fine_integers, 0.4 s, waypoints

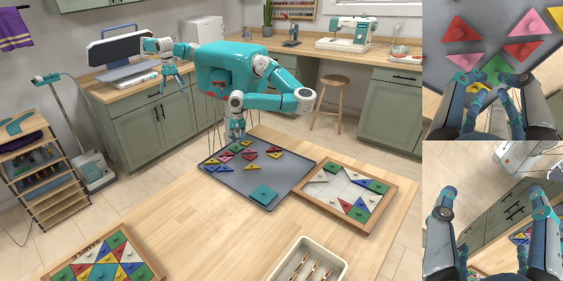R 418 -40 297, 0 0 -100, 0 100 0, 126, tips 0 -73 123, 72 0 123, 0 72 123, -72 0 123. L 344 322 76, 1 -1 -100, 99 -11 1, 26, tips 0 20 123, 20 0 123, 0 -20 123, -19 0 123. Base. Camera 1126 976 766, -56 -61 -56, -69 72 -10
41757,-4015,29682,-31,-31396,-1,12610,0,-7258,12321,7237,0,12328,0,7239,12327,-7237,0,12328,34399,32154,7610,23297,20941,2,2601,0,1967,12295,1991,0,12278,0,-1975,12289,-1935,0,12298,0,0,0

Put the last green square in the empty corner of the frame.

41715,-3981,29694,-29,-31402,-2,12610,0,-7253,12323,7235,0,12329,0,7235,12329,-7235,0,12329,34539,30640,7057,23278,20931,-33,2596,0,1976,12294,1916,0,12271,0,-1924,12286,-1946,0,12295,5,0,0
